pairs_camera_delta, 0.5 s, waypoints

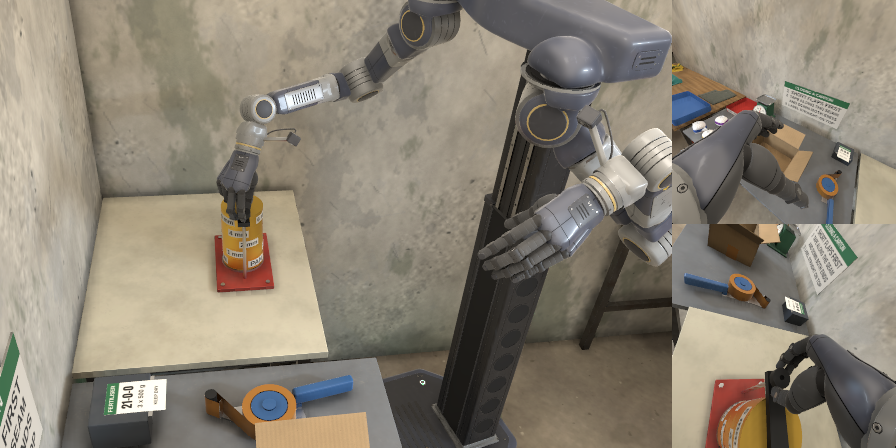R -214 -30 1572, -6 80 60, -33 55 -77, 24, tips 15 28 124, 24 67 125, 6 67 125, -10 41 57, -21 41 51. L 238 22 980, -69 38 61, 48 -40 78, 96, tips 15 12 123, 21 -106 124, 4 -106 125, -13 -107 122, -28 -104 102. Base. Camera 1132, 7 -80 -59

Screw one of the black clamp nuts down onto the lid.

R: position x=+0 y=+0 z=-1 rotation rx=-3.4 ry=+39.9 rz=+29.4 grip=-15 thumb thumb_x=+2 thumb_y=+18 thumb_z=-6 index index_x=-1 index_y=-8 index_z=-2 middle middle_x=+0 middle_y=-9 middle_z=-3 ring ring_x=+0 ring_y=+3 ring_z=-2 little little_x=+0 little_y=+1 little_z=-1 | L: position x=+0 y=+0 z=+0 thumb thumb_x=+0 thumb_y=+0 thumb_z=+0 | base forward=+0 left=+0 turn_left=+0.0
